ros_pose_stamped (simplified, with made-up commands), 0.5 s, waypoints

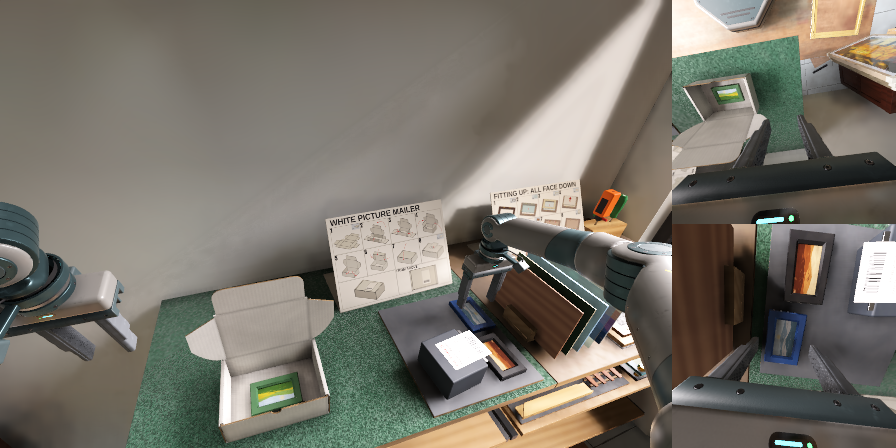R 649 -619 78, 0 0 -100, 2 100 0, 93. L 548 234 330, 26 0 -97, 1 100 0, 50. Base. Camera 141 -27 762, 81 -24 -53, -29 -96 0
right_pose: {position: {x: 0.6485, y: -0.6195, z: 0.0779}, orientation: {x: -0.010, y: -1.000, z: 0.002, w: 0.000}}
right_gripper: {position: 0.0930}
left_pose: {position: {x: 0.5480, y: 0.2343, z: 0.3298}, orientation: {x: 0.007, y: 0.991, z: 0.000, w: 0.131}}
left_gripper: {position: 0.0499}
base: {forward: 0.0000, left: 0.0000, turn_left: 0.000}

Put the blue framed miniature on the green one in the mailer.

right_pose: {position: {x: 0.6468, y: -0.6193, z: 0.0254}, orientation: {x: -0.010, y: -1.000, z: 0.002, w: 0.001}}
left_pose: {position: {x: 0.5481, y: 0.2344, z: 0.3296}, orientation: {x: 0.007, y: 0.991, z: 0.000, w: 0.131}}
